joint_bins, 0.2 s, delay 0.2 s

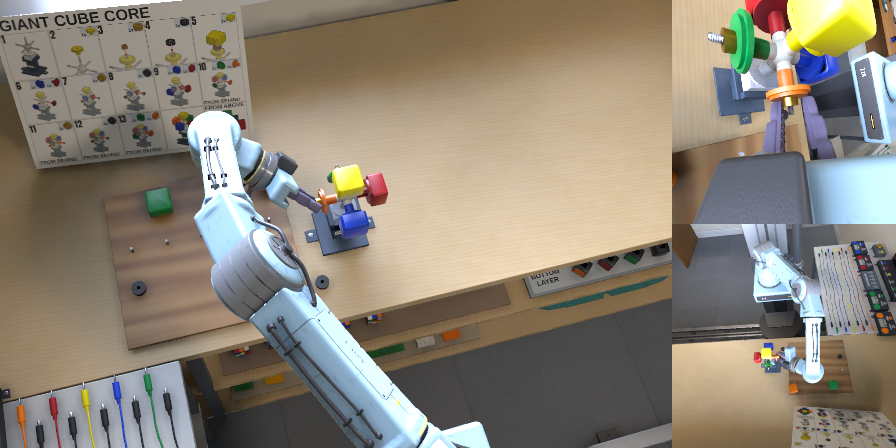R joints -31 74 -35 59 -49 120 38, 607 52 146, -51 -71 -49, -70 2 71, 19. Torso joints 553. Base. Camera 82 234 1336, 36 -16 -92, -28 -96 6

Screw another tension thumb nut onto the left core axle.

128 131 127 120 124 137 122 102 128 128 128 128
